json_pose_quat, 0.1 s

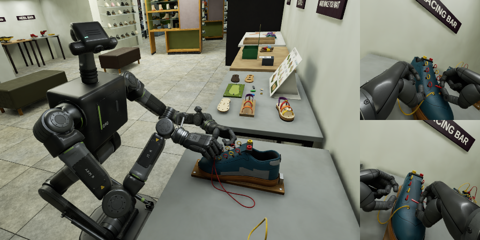R 561 -15 95, 55 13 -82, 82 -27 51, 0, tips 18 38 106, 19 52 108, 7 45 63, -10 42 56, -22 41 51. L 579 51 92, 20 -92 -35, -94 -7 -34, 4, tips 18 -33 107, 18 -61 108, 6 -43 74, -10 -40 66, -21 -39 60. Base. Camera 668 -660 607, -31 82 -47, 94 32 -6
{"right": {"position": [0.561, -0.015, 0.095], "rotation": [0.125, 0.748, 0.593, 0.270], "gripper": 0.000, "thumb": [0.018, 0.038, 0.106], "index": [0.019, 0.052, 0.108], "middle": [0.007, 0.045, 0.063], "ring": [-0.010, 0.042, 0.056], "little": [-0.022, 0.041, 0.051]}, "left": {"position": [0.579, 0.051, 0.092], "rotation": [0.272, 0.533, -0.624, 0.503], "gripper": 0.004, "thumb": [0.018, -0.033, 0.107], "index": [0.018, -0.061, 0.108], "middle": [0.006, -0.043, 0.074], "ring": [-0.010, -0.040, 0.066], "little": [-0.021, -0.039, 0.060]}, "base": [0.000, 0.000, 0.000]}

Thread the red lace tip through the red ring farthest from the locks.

{"right": {"position": [0.565, -0.013, 0.094], "rotation": [0.126, 0.747, 0.594, 0.271], "thumb": [0.018, 0.044, 0.103], "index": [0.020, 0.046, 0.104], "ring": [-0.011, 0.042, 0.056], "little": [-0.021, 0.041, 0.051]}, "left": {"rotation": [0.271, 0.533, -0.624, 0.502], "middle": [0.006, -0.044, 0.074], "ring": [-0.010, -0.041, 0.066]}}
